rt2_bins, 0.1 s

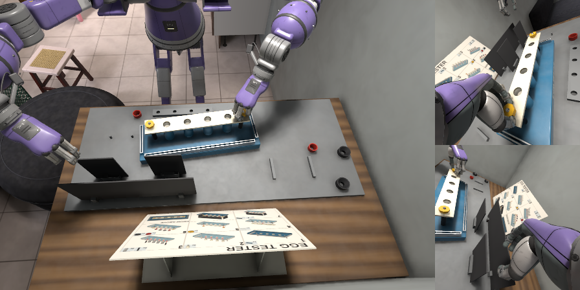R 649 -243 233, 0 0 -100, 53 85 0, 38, tips 15 20 124, 24 73 126, 6 74 125, -10 40 66. L 467 257 140, 0 1 -100, -74 67 1, 22, tips 15 -28 124, 24 -65 125, 6 -66 125, -10 -42 56. Base. Camera 965 133 797, -49 4 -87, 6 100 1

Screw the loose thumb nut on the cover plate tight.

0 128 128 128 128 128 128 152 128 128 128 128 128 128 128 128 128 128 128 128 128 128 128 128 128 94 235 128 128 128 128 128 128 128 128 128 128 128 128 128 128 128
